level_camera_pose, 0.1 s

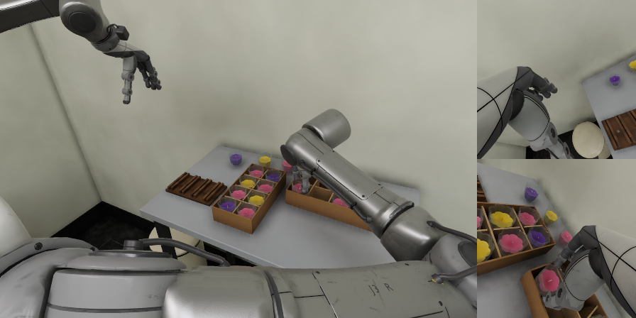R 141 473 641, 0 100 0, -12 0 99, 30, tips 13 16 134, 16 77 136, 7 48 70, -11 46 62. L -275 225 751, 0 100 0, -33 0 -94, 104, tips 9 10 133, 25 -112 135, 6 -113 135, -11 -113 131. Base. Camera 1339, -3 52 85, 100 6 0
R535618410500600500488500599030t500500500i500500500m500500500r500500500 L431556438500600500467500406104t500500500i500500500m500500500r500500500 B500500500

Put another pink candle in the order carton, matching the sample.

R535619410500600500488500599028t500501499m500501500r500500499
